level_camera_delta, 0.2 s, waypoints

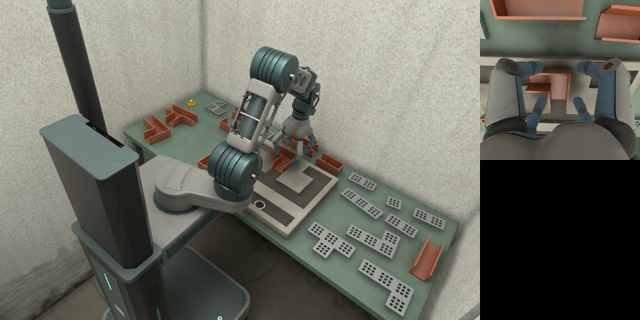R 247 777 950, -1 100 1, 11 1 -99, 88, tips 0 -54 157, 53 0 157, 0 54 157, -54 0 157. Base. Camera 857, 4 66 75, 100 -6 0

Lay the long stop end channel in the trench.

R511491529500452499464t500520500i481500500m500481500r519500500 B500500500
